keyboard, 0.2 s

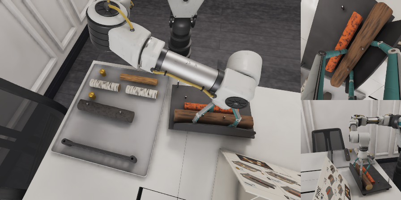R 207 636 247, -1 100 -3, -13 -3 -99, 102, tips 0 -19 199, 66 40 199, -65 40 198. Base. Camera 694, -6 89 46, 100 7 0

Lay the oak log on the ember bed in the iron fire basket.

> thumb 0 -15 0 index 5 -2 1 middle -5 -4 3
